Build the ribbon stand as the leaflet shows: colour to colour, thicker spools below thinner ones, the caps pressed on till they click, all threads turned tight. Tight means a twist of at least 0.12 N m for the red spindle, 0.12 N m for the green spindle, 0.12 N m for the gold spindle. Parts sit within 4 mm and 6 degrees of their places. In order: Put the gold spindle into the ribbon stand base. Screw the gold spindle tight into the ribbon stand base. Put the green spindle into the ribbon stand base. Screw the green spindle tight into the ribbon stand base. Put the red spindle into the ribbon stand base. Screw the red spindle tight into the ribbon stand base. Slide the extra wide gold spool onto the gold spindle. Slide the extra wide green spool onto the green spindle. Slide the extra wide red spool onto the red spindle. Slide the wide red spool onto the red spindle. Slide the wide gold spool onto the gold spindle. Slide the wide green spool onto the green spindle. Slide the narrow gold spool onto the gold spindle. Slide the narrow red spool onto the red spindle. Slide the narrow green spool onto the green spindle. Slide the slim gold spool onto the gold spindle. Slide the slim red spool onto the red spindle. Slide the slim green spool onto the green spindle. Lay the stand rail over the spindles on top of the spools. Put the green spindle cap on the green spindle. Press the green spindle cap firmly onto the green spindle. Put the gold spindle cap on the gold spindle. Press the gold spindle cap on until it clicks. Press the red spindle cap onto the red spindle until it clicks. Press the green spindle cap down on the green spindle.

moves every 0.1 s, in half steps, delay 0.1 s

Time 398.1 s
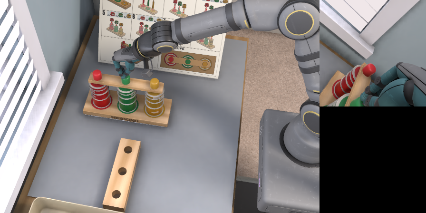C556 R479722430496600500408497539000t513538603i520539604m505539603e577645411

hold
Ri496489494
R499500501t503522488i496490495m499491495
R499490501t501505497i501504501m500506501
R499478501t499478503i504524504m500523504
R501460501t499463502i503537502m500539503
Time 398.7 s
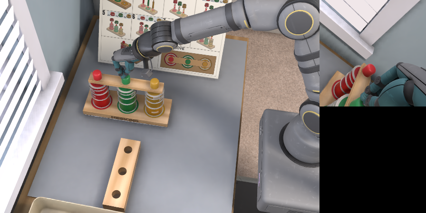C556 R479721430496600500408497539000t513539602i521542605m505542604e577645411

R503444500t499463502i500530501
R510420499t500475499i498516499m500520499
R524406491i497509497m500508498
R557410480t500496499i498505498
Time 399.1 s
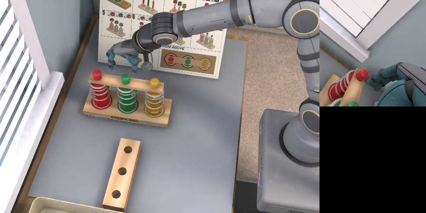C556 R480711430496600501408496539061t512502605i522574607m505577606e582642409

R581430469m500501499
R585458468
R569482475
R542498486
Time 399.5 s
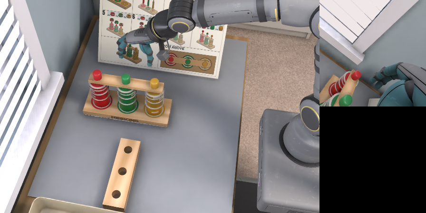C556 R492700426496600501408496539066t512500604i520579605m505579605e593635397

R519502494
hold
R500500500499500499500
hold
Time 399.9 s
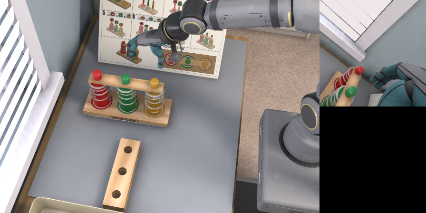C556 R495700425496600500408496539066t512500604i520579605m505579605e595634395

hold
hold
hold
hold
